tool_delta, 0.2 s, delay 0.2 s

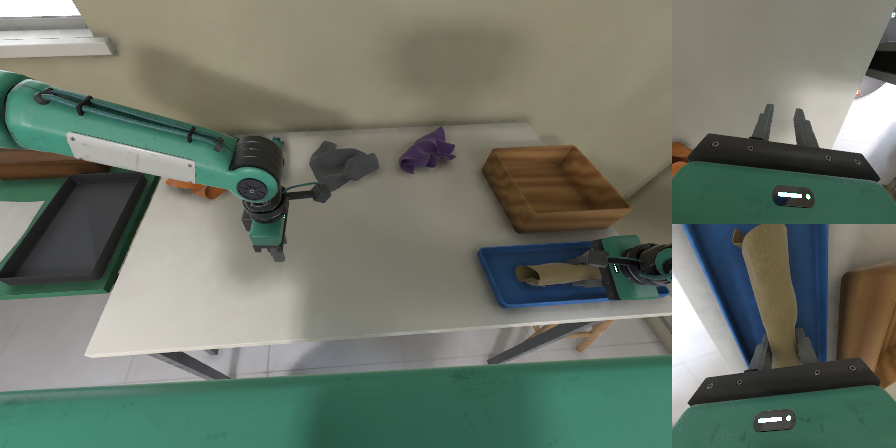R 517 543 279, -3 93 38, -7 -38 92, 33. L -113 477 300, 0 100 0, 0 0 -100, 31. Head -3 53. Camera 572, 0 80 60, 100 0 0

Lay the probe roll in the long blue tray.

R500499506531500500495 L500500500500500500500
